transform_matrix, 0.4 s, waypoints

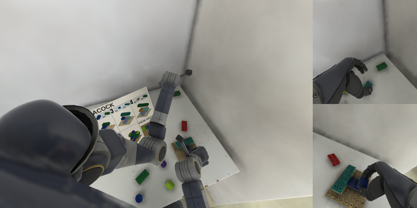R 384 14 54, 20 28 -94, 81 -59 0, 26, tips 15 25 124, 23 66 125, 6 66 125, -10 42 56, -22 42 51. L 627 275 156, 23 -17 -96, -61 -80 -1, 46, tips 15 -16 124, 24 -77 125, 7 -77 125, -10 -40 66, -21 -39 59. Base. Head 33 50. Camera 98 42 711, 54 35 -77, 54 -84 0
right matrix: 0.555 0.806 0.204 0.384 0.755 -0.592 0.283 0.014 0.349 -0.003 -0.937 0.054; gripper: 0.026; thumb: 0.015 0.025 0.124; index: 0.023 0.066 0.125; middle: 0.006 0.066 0.125; ring: -0.010 0.042 0.056; little: -0.022 0.042 0.051
left matrix: 0.763 -0.606 0.226 0.627 -0.583 -0.795 -0.166 0.275 0.280 -0.005 -0.960 0.156; gripper: 0.046; thumb: 0.015 -0.016 0.124; index: 0.024 -0.077 0.125; middle: 0.007 -0.077 0.125; ring: -0.010 -0.040 0.066; little: -0.021 -0.039 0.059
base: 0.000 0.000 0.000
head: 0.571 0.874

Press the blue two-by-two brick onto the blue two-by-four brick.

right matrix: 0.558 0.806 0.197 0.383 0.756 -0.592 0.278 0.013 0.341 -0.006 -0.940 0.052; gripper: 0.012; thumb: 0.017 0.051 0.116; index: 0.022 0.053 0.121; middle: 0.005 0.053 0.120; ring: -0.010 0.041 0.057; little: -0.021 0.040 0.052
left matrix: 0.760 -0.608 0.228 0.626 -0.584 -0.794 -0.169 0.274 0.284 -0.005 -0.959 0.156; thumb: 0.015 -0.017 0.125; ring: -0.010 -0.040 0.065
base: 0.000 0.001 -0.001
